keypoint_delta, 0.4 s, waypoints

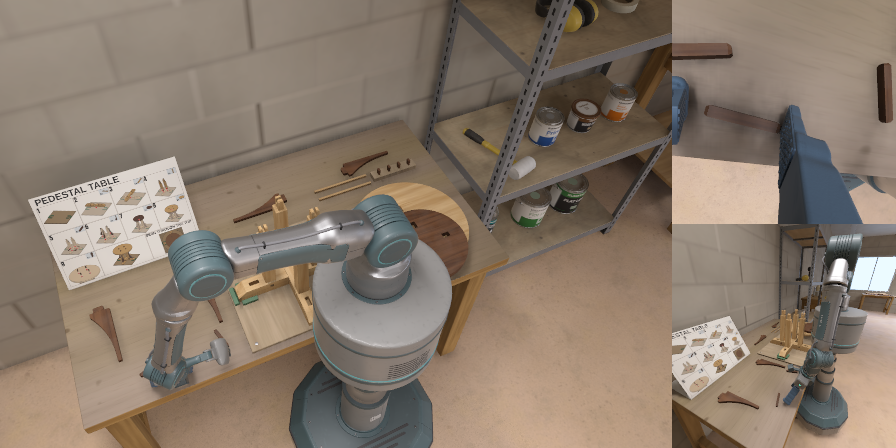R -378 1489 653, -3 91 41, 93 -12 34, 80. Base. Camera 2247, 2 79 62, 100 -2 0

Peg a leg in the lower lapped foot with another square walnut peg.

R500501501508500502492501496 B500500500
